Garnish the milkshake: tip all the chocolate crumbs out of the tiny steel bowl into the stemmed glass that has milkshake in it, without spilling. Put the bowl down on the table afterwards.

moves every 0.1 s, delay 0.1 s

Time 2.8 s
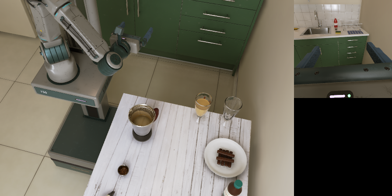C554 R490684475539507592592491462110e407637468

hold
R499502498
R499506495
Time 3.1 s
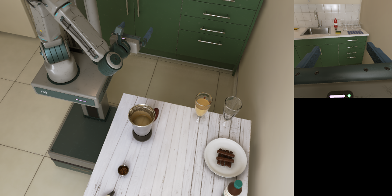C554 R490684475539507592592491462110e407637468

R497514487500502501500
R496522479500504501500
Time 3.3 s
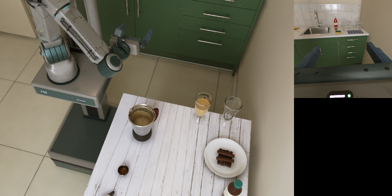C554 R490687472540507591592492461110e408638465

R495529473499507503500
R494535468498511505500
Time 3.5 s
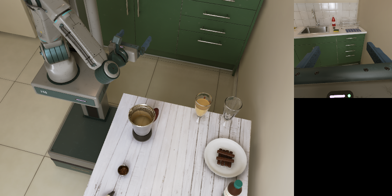C554 R489694466544509589590493456110e408639461

R493537466498515506500
R492537465498517506500
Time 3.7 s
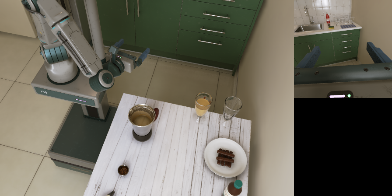C554 R487702459553512584585497447110e408640458

R492538464498517507500
R492539464498517507495
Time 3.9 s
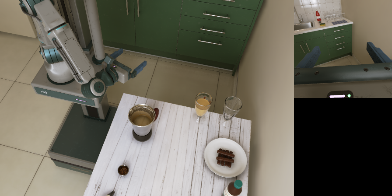C554 R485710451563515576577500436110e407641455

R492539463497517507500
R491540463497516507495
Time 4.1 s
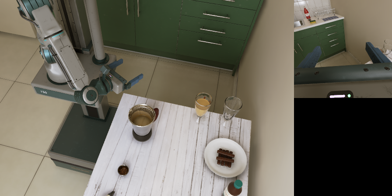C554 R484719443572520567568502427105e406642451

R490540463498516507500
R490540463498517507495
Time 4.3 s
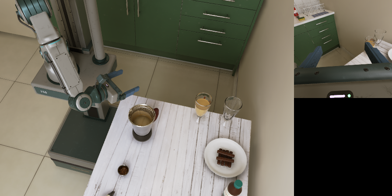C554 R481728434578525558558505419100e406644446

R489540463497517507500
R488541463497517507495
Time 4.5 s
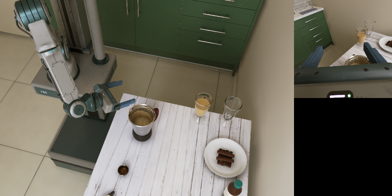C554 R479736426583530547547506412095e405647442

R488541463498516507500
R489541464498516507495
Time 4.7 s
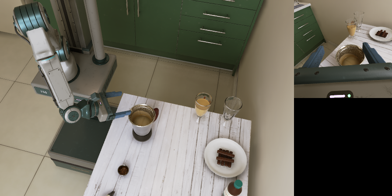C554 R477743420586533538538506408090e405648439

R489541464498517507500e503515479
R488541464498517507496
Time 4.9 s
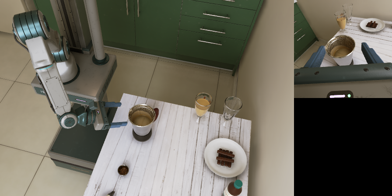C554 R474755410589539524523507403085e405653431

R488541465497517507500
R487540466497518507500
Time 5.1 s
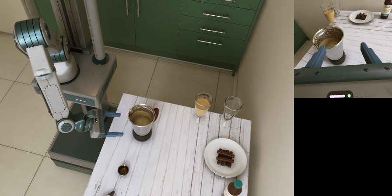C554 R471764402589544512511506401081e406657426

R487539468498518507500
R488539470498517507500
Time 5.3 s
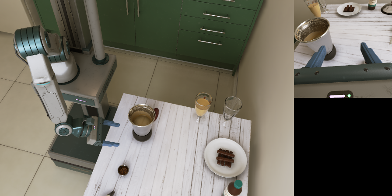C554 R468772395587549500497505400081e406661422

R489539471498517507500
R489540471498516507500e511523482
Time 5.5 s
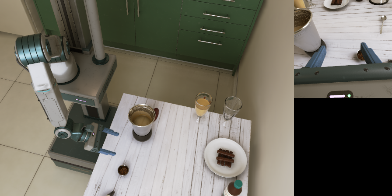C554 R466779390585552491487504401081e406664420

R490539474498513506500
R491535478498508504500
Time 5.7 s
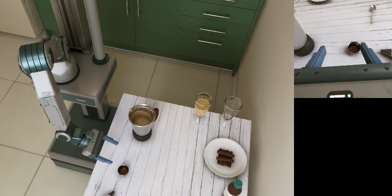C554 R464790382580556479474501403081e409672413

R493526485499504502500
R496517491
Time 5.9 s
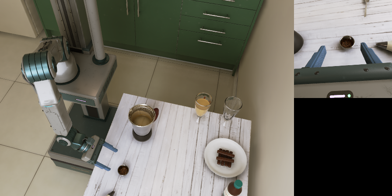C554 R462796379578558477471500404081e409677410

R499509496
hold
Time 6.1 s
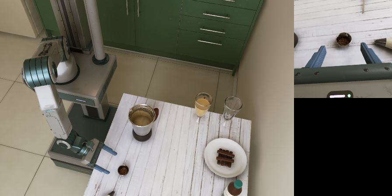C554 R462798378578558476471500404081e409679408

R499500500
hold
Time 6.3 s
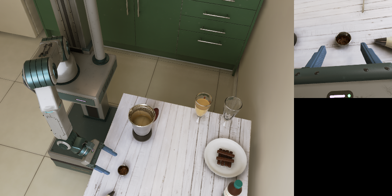C554 R461799378578558476471500404081e409679408

R500500500500501500497
R504501499
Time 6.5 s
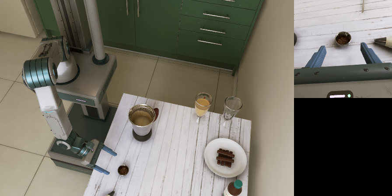C554 R461799378578558476471500404081e409679408

R509502498500500500497
R515508495
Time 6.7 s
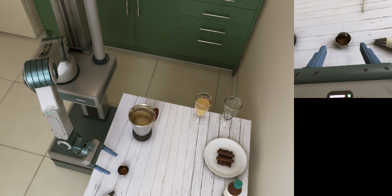C554 R463799377578558475470500405075e410680408

R521514493
R523517493
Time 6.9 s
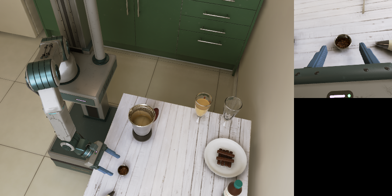C554 R468802376578558476470500405075e413683407

R520517494500500500497
R514514496
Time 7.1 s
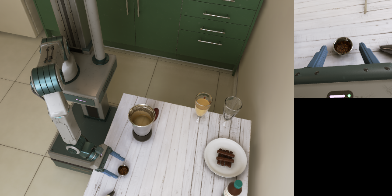C554 R472806374578558476470500404072e416687405

R510510497
R506506499
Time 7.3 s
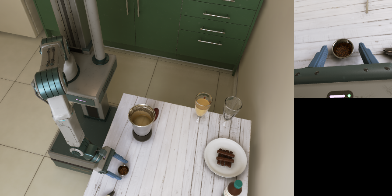C554 R475808374578558476470500405072e417689404

hold
hold
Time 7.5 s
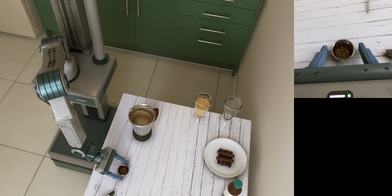C554 R475809373578558476470500405072e418690404

R500499500500500500463
hold
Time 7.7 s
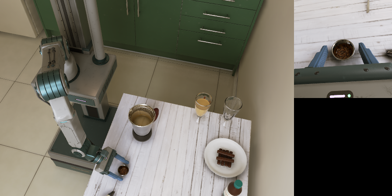C554 R475809373578558476470500405068e418690404

R500500500
hold
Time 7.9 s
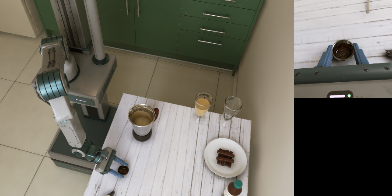C554 R475809373578558476470500405045e418690404

hold
hold
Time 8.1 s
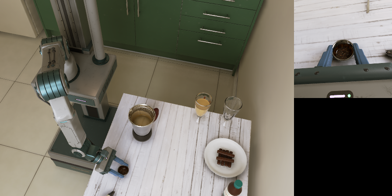C554 R475809373578558476470500405045e418690404

hold
R500495500
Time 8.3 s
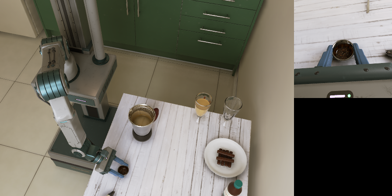C554 R475809373578558476470500405045e418690404

R501489499
R505479499
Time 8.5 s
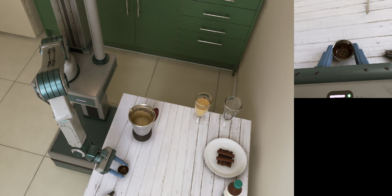C554 R475807373578558476470500405045e417688405

R509470501500498500500
R517462504500494500500
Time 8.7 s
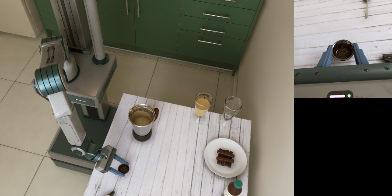C554 R477800373578558477471500404045e417683408

R524458508500489500500
R531458513500486499500e505474520
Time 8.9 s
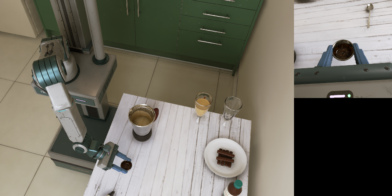C554 R483791375580558483479500402045e417676412

R536461516500485499500
R540465519500485500500
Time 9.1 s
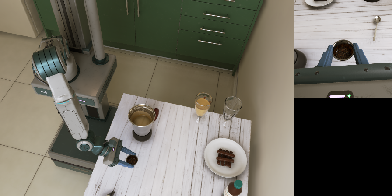C554 R488784378581557489487500401045e418673414

R541469521500486500500
R543473525500486500500
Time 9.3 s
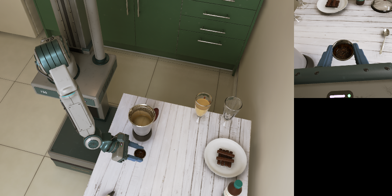C554 R499776383582557501501500400045e422668420

R544475526500486500500
R544478528500487500500
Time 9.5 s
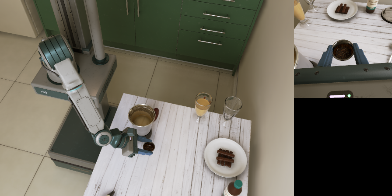C554 R509770389581558509512500401045e425667423

R543481529500488500500
R543483531500488499500
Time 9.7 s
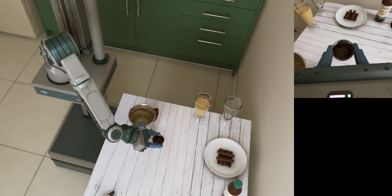C554 R519766395580558517521500402045e430667426

R543485532500487499500
R543488534500487500500
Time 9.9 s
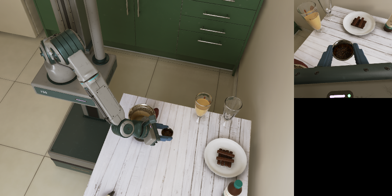C554 R528762402578557525530500405045e434667428

R542490536500488500500
R540492537500489500500e526507514
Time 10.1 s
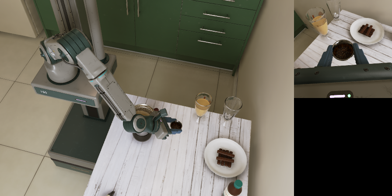C554 R538760410575557532539500408045e440669430

R537494536500491500500
R531496532500494500500
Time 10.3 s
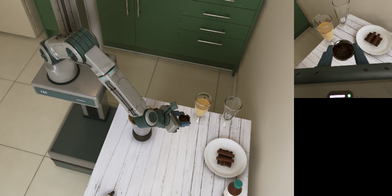C554 R546759418573558538546500411045e446671433

R524498526500497500500
R515498518500498499500
